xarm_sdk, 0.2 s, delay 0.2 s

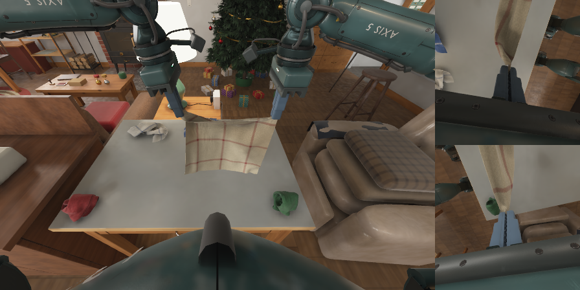R 455 -150 1089, 0 0 -100, 100 -1 0, 2. L 454 96 1096, 0 -18 -98, -100 -1 0, 2. Base. Head 0 45. Camera 110 0 1320, 71 0 -71, 0 -100 0
right.set_servo_cartesian([454.8, -149.8, 1089.1, -179.9, 0.2, 89.4])
right.set_gripper_position(13)
left.set_servo_cartesian([454.2, 96.3, 1096.0, -179.9, -10.1, -89.6])
left.set_gripper_position(14)
base.move(0.0, 0.0, 0.0)
head.move(0.0, 45.1)

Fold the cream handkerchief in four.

right.set_servo_cartesian([451.7, -154.6, 1095.7, -179.9, 0.1, 89.8])
right.set_gripper_position(18)
left.set_servo_cartesian([448.7, 92.3, 1102.4, -180.0, -10.1, -89.6])
left.set_gripper_position(22)
base.move(0.0, 0.1, 0.0)
